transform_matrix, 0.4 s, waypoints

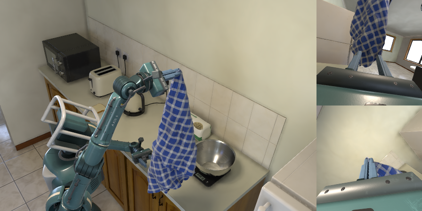R 480 -69 843, 85 53 -4, 40 -70 -59, 2. L 395 113 201, 39 -88 28, -91 -41 1, 45. Camera 351 -957 1321, 6 82 -57, 100 -6 2
right matrix: 0.340 0.404 0.849 0.480 -0.480 -0.702 0.526 -0.069 0.808 -0.587 -0.045 0.843; gripper: 0.002
left matrix: -0.108 -0.913 0.394 0.395 0.257 -0.408 -0.876 0.113 0.960 0.006 0.279 0.201; gripper: 0.045

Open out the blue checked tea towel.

right matrix: 0.516 0.227 0.826 0.478 -0.726 -0.396 0.562 -0.066 0.454 -0.890 -0.039 0.843; gripper: 0.000
left matrix: -0.109 -0.913 0.393 0.394 0.257 -0.408 -0.876 0.113 0.960 0.006 0.279 0.201
